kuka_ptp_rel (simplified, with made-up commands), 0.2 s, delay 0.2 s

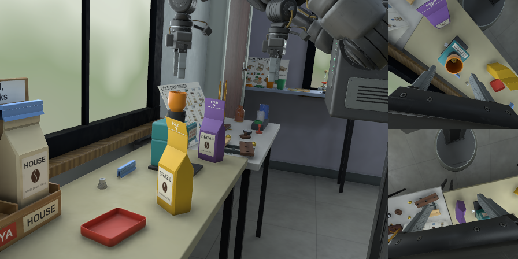R joints 118 15 -75 144 -79 33 -135, 299 -104 306, 0 0 -100, 0 100 0, 110. L joints 130 -3 -133 82 -50 46 -155, 568 54 301, 0 0 -100, -49 87 0, 80. Torso joints 695. Base. Camera 190 1073 364, 29 -93 -21, -95 -31 7

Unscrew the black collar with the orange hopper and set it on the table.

R: PTP_REL {A1 0.02, A2 -0.01, A3 0.02, A4 0.03, A5 0.02, A6 0.01, A7 0.06}
L: PTP_REL {A1 -1.87, A2 -0.24, A3 -1.94, A4 2.08, A5 3.72, A6 -3.22, A7 -7.52}
L: GRIP(76.0)
